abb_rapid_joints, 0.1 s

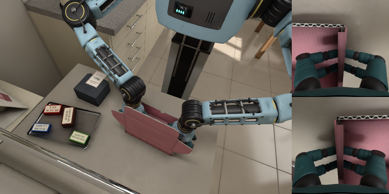R joints 66 30 -103 97 65 -69 -14, 398 -86 15, 0 0 -100, 2 100 0, 3, tips 19 -10 105, 19 9 105, -19 10 106, -19 -10 105. L joints 66 37 -102 102 64 -68 -18, 396 122 17, 0 0 -100, -1 100 0, 3, tips 19 11 106, 19 -8 104, -19 -9 105, -19 10 106. Torso joints 732. Base. Camera 692 85 666, -54 -22 -81, -45 89 5
T_ROB_R: MoveAbsJ [66.2,29.9,-102.7,97.3,64.8,-69.5,-14.4], vmax, fine, tool0;
T_ROB_R: g_MoveTo 3.3;
T_ROB_R: Set_thumb [18.6,-10.4,105.2];
T_ROB_R: Set_index [18.6,9.2,105.2];
T_ROB_R: Set_middle [-18.6,9.8,105.7];
T_ROB_R: Set_ring [-18.6,-9.9,104.8];
T_ROB_L: MoveAbsJ [65.9,37.3,-102.5,101.5,64.2,-68.4,-18.3], vmax, fine, tool0;
T_ROB_L: g_MoveTo 2.9;
T_ROB_L: Set_thumb [18.6,10.9,105.6];
T_ROB_L: Set_index [18.6,-8.3,104.1];
T_ROB_L: Set_middle [-18.6,-9.0,105.1];
T_ROB_L: Set_ring [-18.6,10.2,105.8];
Set_torso [732.2];
Set_base [0.0,0.0,0.0];

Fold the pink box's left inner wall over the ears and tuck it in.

T_ROB_R: MoveAbsJ [66.0,29.2,-102.9,96.4,64.8,-69.5,-14.6], vmax, fine, tool0;
T_ROB_R: g_MoveTo 0.0;
T_ROB_R: Set_thumb [18.6,-1.6,92.2];
T_ROB_R: Set_index [18.6,2.0,102.5];
T_ROB_R: Set_middle [-18.6,3.8,103.6];
T_ROB_R: Set_ring [-18.6,1.3,93.8];
T_ROB_L: MoveAbsJ [65.7,37.2,-102.7,101.0,64.2,-68.1,-18.9], vmax, fine, tool0;
T_ROB_L: g_MoveTo 0.3;
T_ROB_L: Set_thumb [18.6,2.0,97.0];
T_ROB_L: Set_index [18.6,2.2,99.2];
T_ROB_L: Set_middle [-18.6,-0.6,102.3];
T_ROB_L: Set_ring [-18.6,-5.5,90.0];
Set_base [11.5,-22.4,4.2];
